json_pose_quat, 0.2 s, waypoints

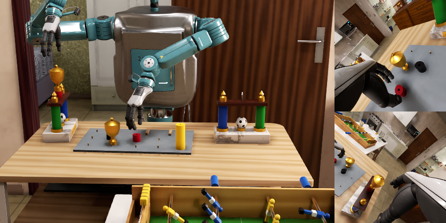R 462 -329 317, 0 0 -100, 100 0 0, 96, tips 15 -12 123, 21 106 124, 4 106 125. L 591 34 74, -1 1 -100, -98 21 1, 46, tips 15 -17 125, 24 -77 125, 6 -77 125. Base. Camera 2275 473 617, -94 -18 -27, -19 98 -1
{"right": {"position": [0.462, -0.329, 0.317], "rotation": [0.000, 0.707, 0.707, 0.000], "gripper": 0.096, "thumb": [0.015, -0.012, 0.123], "index": [0.021, 0.106, 0.124], "middle": [0.004, 0.106, 0.125]}, "left": {"position": [0.591, 0.034, 0.074], "rotation": [0.001, -0.629, 0.778, 0.005], "gripper": 0.046, "thumb": [0.015, -0.017, 0.125], "index": [0.024, -0.077, 0.125], "middle": [0.006, -0.077, 0.125]}, "base": [0.000, 0.000, 0.000]}

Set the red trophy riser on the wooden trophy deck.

{"left": {"position": [0.592, 0.034, 0.062], "rotation": [0.000, -0.630, 0.777, 0.005]}}
